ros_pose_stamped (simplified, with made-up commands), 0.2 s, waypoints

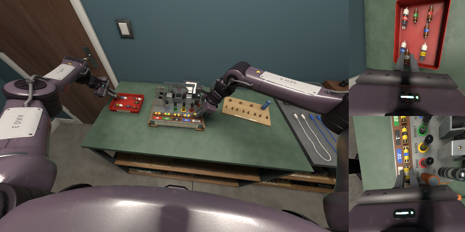R 536 -74 102, 0 40 -92, 100 1 0, 13. L 663 464 72, 32 -35 -88, -94 0 -34, 13. Base. Camera 131 10 607, 60 6 -80, 11 -99 0
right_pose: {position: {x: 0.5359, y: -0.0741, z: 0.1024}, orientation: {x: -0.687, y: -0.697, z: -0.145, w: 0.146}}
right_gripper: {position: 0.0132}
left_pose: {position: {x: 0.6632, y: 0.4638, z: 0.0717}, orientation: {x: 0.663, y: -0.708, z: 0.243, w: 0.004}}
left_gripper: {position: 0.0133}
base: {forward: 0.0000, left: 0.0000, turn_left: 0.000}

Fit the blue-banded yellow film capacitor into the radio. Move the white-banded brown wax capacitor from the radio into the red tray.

right_pose: {position: {x: 0.5375, y: -0.0761, z: 0.1017}, orientation: {x: -0.687, y: -0.697, z: -0.145, w: 0.146}}
right_gripper: {position: 0.0003}
left_pose: {position: {x: 0.6626, y: 0.4615, z: 0.0732}, orientation: {x: 0.663, y: -0.708, z: 0.243, w: 0.004}}
left_gripper: {position: 0.0003}
base: {forward: 0.0001, left: 0.0000, turn_left: 0.000}
